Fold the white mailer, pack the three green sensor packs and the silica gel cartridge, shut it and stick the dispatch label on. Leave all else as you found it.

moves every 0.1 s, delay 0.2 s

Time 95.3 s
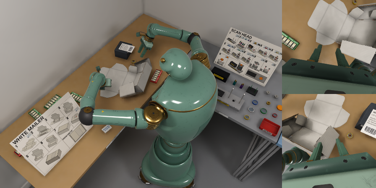C554 R491817573459587475462509592045e582785576 L435819501512588546599495484046e428758404

R481489515499481500500 L482489512500518498500
R481490515499481500500 L482490514500518498500
R481497510499483500496 L482491514500519499500
R482510501499487500500 L483491515500518499500
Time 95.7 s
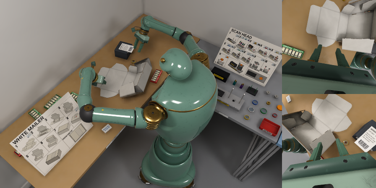C554 R484812579467587462438511578045e565782575 L428814506526587541591492458046e428760413

R484522492500492500493 L489499515500516499495
R488530487 L498513516500511500500e507517532
R490533484501500500495 L506525516500506500495
R491531483 L512530514500502500500
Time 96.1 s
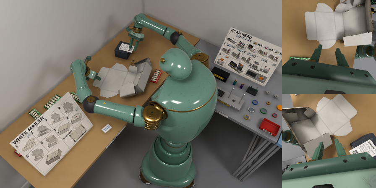C554 R476817579475586455425512565037e554784571 L422812512537587532577490437041e431765428

R494523487500500500500 L514531512500500501496
R498511493 L514530511500500501500
L511522508
R501500500 L505511504
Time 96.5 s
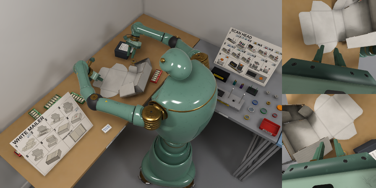C554 R473828573475586456425512565032e553789569 L427824518539587531575490434032e433772434

hold
hold
hold
L501499500
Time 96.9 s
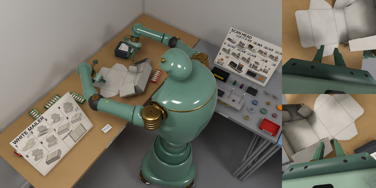C554 R473828573475586456425512566032e553789569 L429829520539587531575490434032e434774434

R501498499501499499500 L501499499500499500500
R504490494503495496500 L500497496498493500500
R507481488505491492500 L499495493497486501500
R509476485507488489500 L500494492496483501500
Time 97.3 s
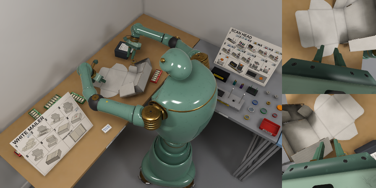C554 R473828573476587456425512565032e552788569 L429829520538587531576490435032e433773433

R511476484508487488505 L500495491496483501503
R513479481507487488500 L499495491495483500500
R516483478507487488500 L500495491495483500496e496485489
R519487475507487488500 L500495491495483501500
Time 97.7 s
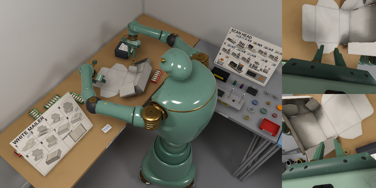C554 R477819567496593463417518553037e548779569 L429827517529589535589489456035e430769426

R521489473507487489500 L500495491495483501500
R522491471507487489500 L499494491495483501500
R523492470507488488503 L499495490495483501500
R525495469507488488500e495473498 L500495490496483500500
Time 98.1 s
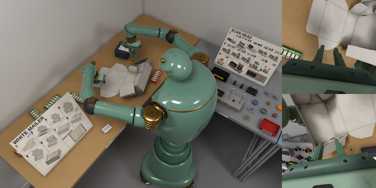C554 R484814556517595474412527540037e546772570 L428825513519592534597487480031e429763422

R525500471506488489500e494475497 L500495490496483500500
R522511479504492492500e498493499 L500494490495483501500
R517520488501496495500 L500495491495483501500
R511518495 L500495491495483500500
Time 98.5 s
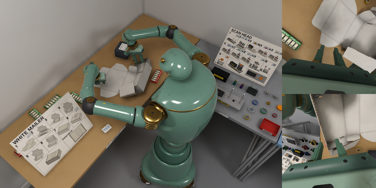C554 R494813544535593488411537528040e545764569 L428823509509594532599488506031e429757419

R505508498 L500495491495483500503
L500495489495483501500
L500495490495484501496
L500497494497490500500
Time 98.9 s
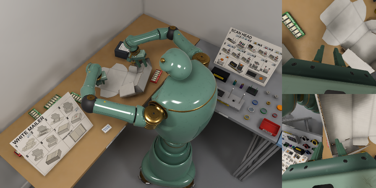C554 R497819542538592489412539526040e546767570 L427821505501596527595490531034e430751418

hold
hold
hold
hold
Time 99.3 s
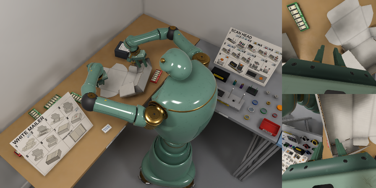C554 R497819542538592488412539526040e546767570 L427820503497597524590492543030e431749418

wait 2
L501499499
hold
L501499499
hold
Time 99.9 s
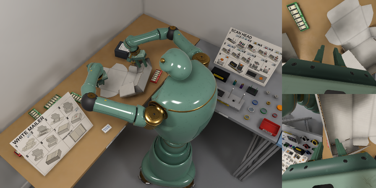C554 R497819542538592488412539526040e546767570 L427820503497597524590492543030e431749418

R500500500
hold
R502501499500500500503
R508510497500500498500
R514520496499500496489
R519527495498500494500
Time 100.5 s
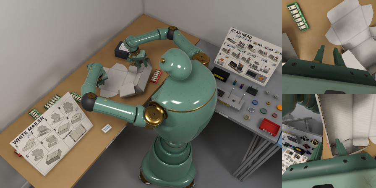C554 R498820542539592488412540526043e546768570 L427820502497597524590492543030e431749418

R520528494498501494487
R519526494498501494500
R515521495498500494500
R509512497
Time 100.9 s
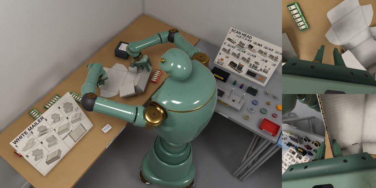C554 R506832540546588486416548526024e549775571 L427820503497597524590492543030e431749418

hold
hold
R500500499500500500476
hold
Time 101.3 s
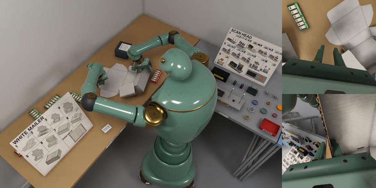C554 R508835539549586485418551525024e549777571 L427820503497597524590492543030e431749418

hold
R501499500
hold
hold
R500500499
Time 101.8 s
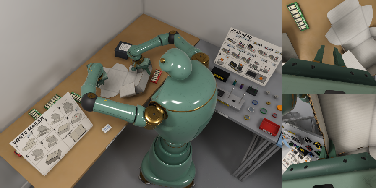C554 R508835539549586485418551525003e549777571 L427820503497597524590492543030e431749418

R498503497501502503500
R495507494502504506500
R492510491503506508500
R490512489503508509500
R487515488504509511500
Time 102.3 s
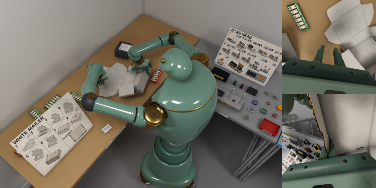C554 R506838537542589485416545530003e550780571 L427820503497597524590492543030e431749418

R484517487505509512500e504521496
R482518487506509512500
R481519486506509512500 L502500501499499500503
R481520487507508513500 L508504506498494501500
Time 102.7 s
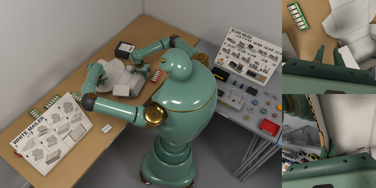C554 R500845532526596487415529544003e551788569 L427820503497597524590492543030e431749418

R480521488508508514500 L516508512497488501496e507490523
R481520489508508513500 L521511517497485501500
R484519491508506512500 L522511518496484501496
R489517493508504511500 L521511517496484501500
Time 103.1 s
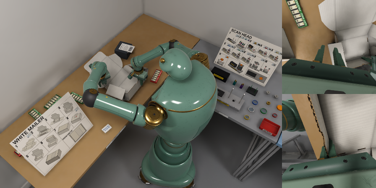C554 R491853527507600495418508557003e550795566 L433823507493598519583495555027e433746426

R494515495507502510540 L521511516496485501500
R498510499504501505540 L521510516497485501500
R498505502501500501540 L519510514497487501500
R495502504499500498540 L511506509498492501500
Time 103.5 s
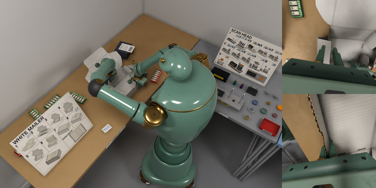C554 R488859525494600505420493560036e551801564 L441828513488599512569500573025e439745440

R491500506498500497540 L504503503499497500503
R488499507497500496540
R488499508497499496537 L500500499501500500496
R488501509497500497500
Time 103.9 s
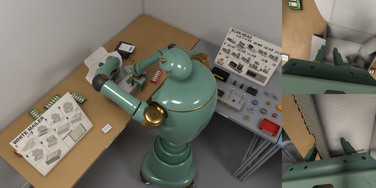C554 R485860528498600502420498560083e549800563 L444830516486599509563502578028e442745445

R490503508498500498500
R493505504
R497506502500500499500
R499505501
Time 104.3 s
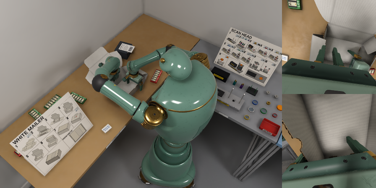C554 R480861531502600498420503560109e546800561 L444830516486599510563501578024e441745445

hold
hold
R500504500499500499500
hold
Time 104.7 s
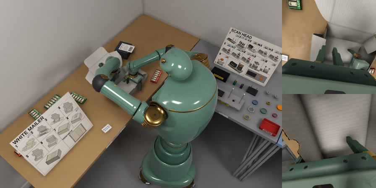C554 R480861531501600499420501560109e545800561 L444830515486599510563501578024e442745445

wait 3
L499500500
hold
L499500501
L499500501
hold
L500501500499500500476
L504506501
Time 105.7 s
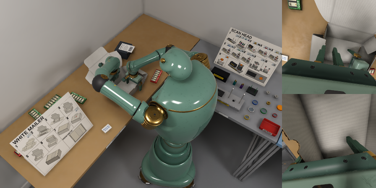C554 R480861531501600499420501560109e545800561 L444830516486599510563501578024e441745445

L508512501
L509520500
L508526498500501500510
L505526497
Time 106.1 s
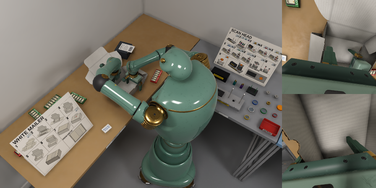C554 R480861531501600499420501560109e545800561 L447835516486599509563502578000e442747447

L502522494501500500526
L494514488
L486509484
L479506493e490515488
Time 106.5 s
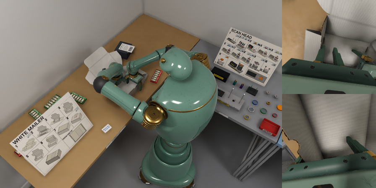C554 R480861531501600499420501560109e545800561 L447844513486599510563501577026e441752447

L476507506500500500496
R501504500 L476507514
L480506515501500501500
L487503509
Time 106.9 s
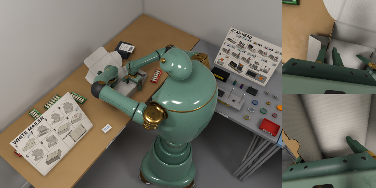C554 R480861531501600499420501560109e545800561 L438846514487599510563501577022e438758444

hold
hold
L500501501500500501478
hold
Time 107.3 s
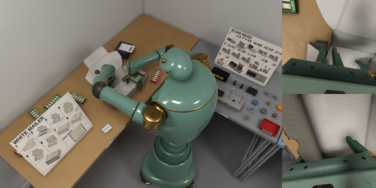C554 R480861531501600499420501560109e545800561 L435847516486598511563501577022e439760445

L500500500500500500500
hold
hold
hold
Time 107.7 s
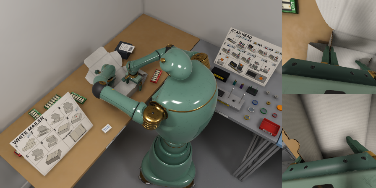C554 R480861531501600499420501560109e545800561 L435847517485598511563501577002e439760445

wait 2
R501505500 L503500499500500500506
R501506500 L505500498500501500500
L510502495500501500500
L513504493501501500500
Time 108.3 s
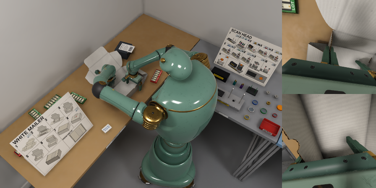C554 R480862531501600500420501560109e545800561 L436847516484598511564501577003e439760445

L516507490
L518510489500501500500
L519515489500501500506
L519519490500501499500e498508498
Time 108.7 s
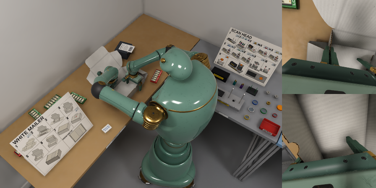C554 R480862531501600500420501560109e546800561 L440848512482597513564502577004e438757444

L517521491501501499506e496516496
L512520494500501499506e496517495
L506519497500501499500
L503521500
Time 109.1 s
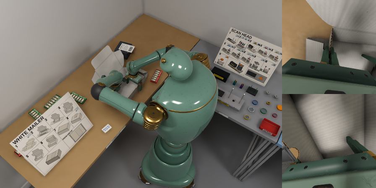C554 R480862531500600500420500560109e546800561 L445853509480597514563501577004e437760442

L500520502
R501506500 L499519502
L499518502
L499515502
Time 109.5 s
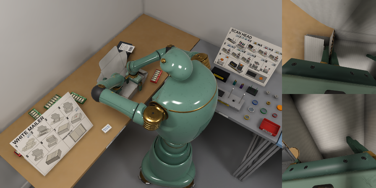C554 R480862531500600500420500560110e545800561 L446859508481597514563501577004e437765443

L499513501
hold
L498510501
hold
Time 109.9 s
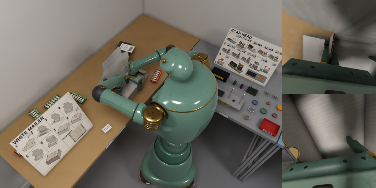C554 R480862531500600500420500560110e546800561 L447860509480597514563502577004e438766444

hold
L498504501500502498490
L499501502500501498500
L500500503500495499500
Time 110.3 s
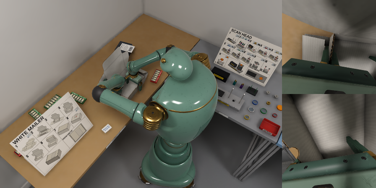C554 R480862531500600500420500560110e546800561 L446861509481597514563502577004e438766444

L503500505499490501500
L503500506499487502500
L503501506499487502500
L503503504501492505500e505503508
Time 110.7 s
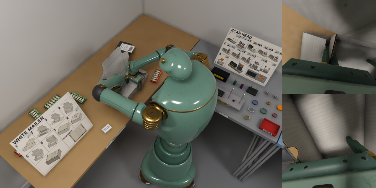C554 R480862531500600500420500561109e546800561 L446860510479597510552502586002e439766447

R502503500498500498496 L502505503504498507500e501508502
R504489500497501498500 L502506502503501505500e500508499
R505471499496503498492 L501506501
R506454500495505499500 L501507500
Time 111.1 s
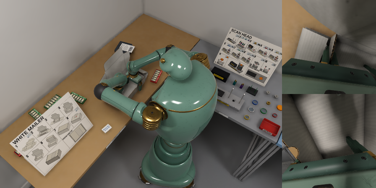C554 R480860531501600499421501561105e546800561 L447861511473596511545502589002e440767448

R507447501495506499494
R507449504494509499500
R508457507492511499494
R508469513491514499500e516487512
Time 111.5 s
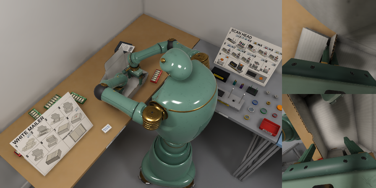C554 R483840532500600492427506568094e548788567 L447861511473595512545502589002e440767448

R507480516490515500495e521495511
R507489518489516500500
R507492519489516500494
R507493519490516500500
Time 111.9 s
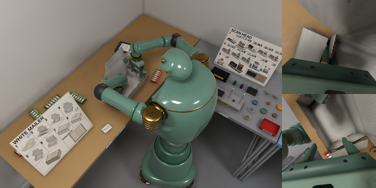C554 R486831537497598478442516580083e556784572 L447861511473595512545502589002e440767448

R506493519490516500495
R506493519490516500500
R506494519490516500497
R506495517490515501500
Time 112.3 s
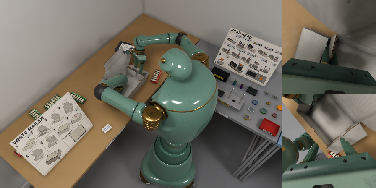C554 R489828545490593466462528588072e566784575 L447861511473595512545502589002e440767448

R504497516490515501500
R503500516490516500500
R502501515489516500497
R502503514489516501507
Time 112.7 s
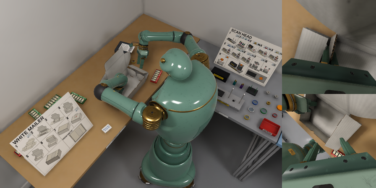C554 R491826552480587456482541589069e574784576 L447861511473595512545502589002e440767448

R501505513490516501500
R501507512490516500500
R500509511490516500500
R499510511490516501500
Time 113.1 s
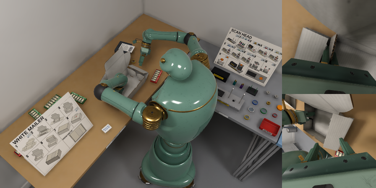C554 R492828558468580449502554584066e581787576 L447861511473595512545502589002e440767448

R498510510490516501504
R499511510490515501500
R499511510490516500500
R498511510490516500500
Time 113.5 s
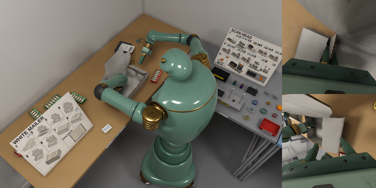C554 R491833562455572446519566573070e586790575 L447861511473595512545502589002e440767448

R497512509490515501500
R493515503492512501500
R489517497495509500505
R490513495497505500500
